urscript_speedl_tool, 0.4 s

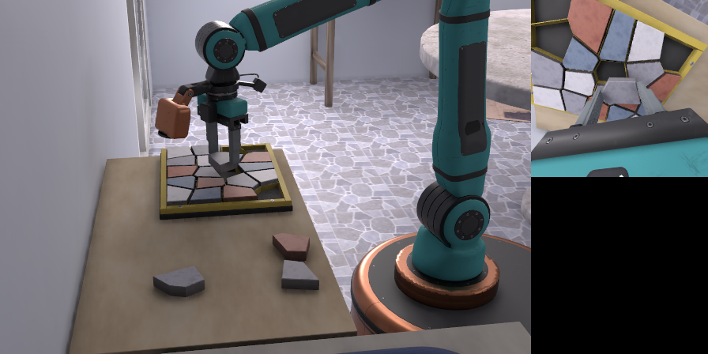R -91 544 1328, 0 100 -1, 65 -1 -76, 61. Camera 1423, 0 41 91, 100 1 0

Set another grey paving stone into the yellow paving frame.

speedl(in_tool([0.035, -0.023, 0.027, 0.00, 0.00, 0.12]), a=5)
rq_move(122)
